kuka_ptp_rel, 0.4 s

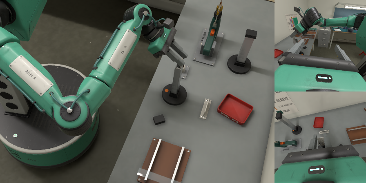R joints 77 35 -72 110 33 -94 -103, 691 -158 225, 76 -16 -63, -21 -98 0, 24. L joints 35 23 -14 109 -68 79 -49, 518 80 287, -15 -99 -7, -98 15 -10, 110. Torso joints 567. Camera 662 -932 1157, -9 55 -83, 99 17 1

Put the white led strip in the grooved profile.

R: PTP_REL {A1 -1.17, A2 0.14, A3 -0.83, A4 -0.07, A5 -1.29, A6 1.01, A7 0.70}
R: GRIP(18.1)
